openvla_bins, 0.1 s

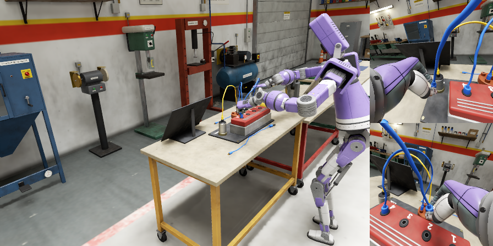R 518 -190 1991, -39 90 17, -78 -42 46, 7, tips 16 30 124, 16 60 125, 7 45 63, -10 37 58. L 379 -72 1774, 0 62 78, 97 20 -16, 2, tips 15 -33 124, 16 -57 126, 7 -44 65, -10 -38 59. Base. Camera 791, -7 -93 -35

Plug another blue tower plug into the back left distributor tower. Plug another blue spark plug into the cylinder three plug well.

125 130 126 119 126 124 0 128 128 128 128 128 128 128 128 128 128 128 128 133 128 130 129 131 116 0 128 128 128 128 128 128 128 128 128 128 128 128 128 128 128
